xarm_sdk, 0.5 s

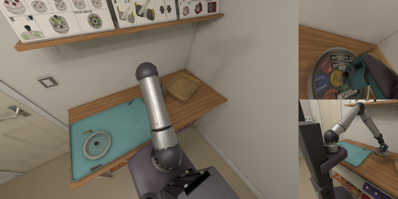R 610 -292 975, 0 0 -100, 78 -63 0, 4, tips 15 33 125, 16 59 126, 6 45 62, -10 42 56, -22 42 51. Base. Camera 11 116 1705, 56 -31 -77, -48 -88 0
arm.set_servo_cartesian([610.3, -291.9, 974.9, -179.9, 0.0, 51.3])
arm.set_gripper_position(38)
arm.move_thumb(15.3, 32.5, 124.6)
arm.move_index(16.3, 58.9, 125.9)
arm.move_middle(6.4, 44.6, 62.4)
arm.move_ring(-10.4, 42.5, 56.1)
arm.move_little(-21.9, 42.2, 51.1)
base.move(0.0, 0.0, 0.0)

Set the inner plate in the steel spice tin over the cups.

arm.set_servo_cartesian([610.0, -292.6, 940.9, -179.9, 0.0, 51.1])
arm.set_gripper_position(0)
arm.move_thumb(17.1, 48.3, 119.6)
arm.move_index(18.6, 44.0, 120.8)
arm.move_middle(6.4, 44.6, 62.3)
arm.move_ring(-10.7, 42.8, 56.0)
arm.move_little(-21.5, 41.9, 50.3)
